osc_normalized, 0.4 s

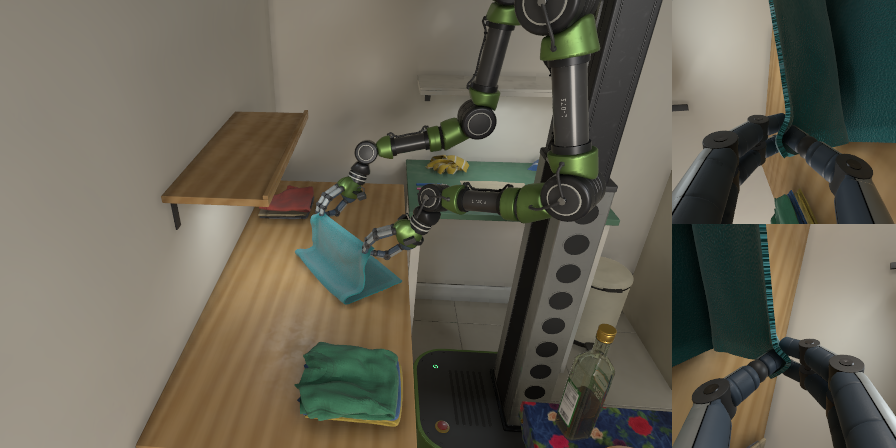R 568 -96 142, 69 59 -42, 32 28 91, 0, tips 0 -10 146, 12 4 147, -12 3 147. L 417 105 141, 90 8 -42, -42 -3 -91, 0, tips 0 7 145, 12 -4 147, -12 -6 147. Base. Camera 398 1243 891, 8 -86 -51, -100 -9 -1

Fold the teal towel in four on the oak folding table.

[0.245, 0.184, 0.105, 0.087, -0.091, -0.003, 1.00, 0.000, 0.000, 0.000, 0.000, 0.000, 0.000, 0.000, 0.000, 0.000, 0.252, 0.181, 0.101, 0.000, -0.130, -0.005, 1.00, 0.000, 0.000, 0.000, 0.000, 0.000, 0.000, 0.000, 0.000, 0.000, 0.000, 0.000, 0.000]
